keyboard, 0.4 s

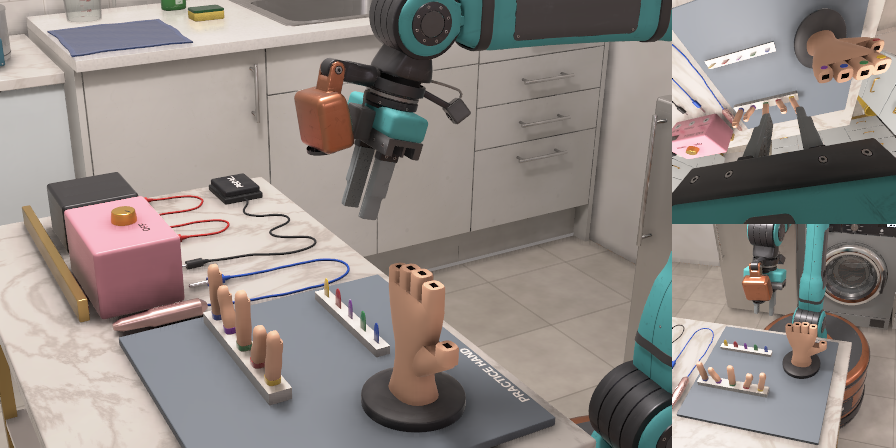R 25 442 1067, -27 95 -14, 45 0 -89, 34. Camera 674, 0 40 92, 100 1 0

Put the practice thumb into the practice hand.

> a33 f19 s10
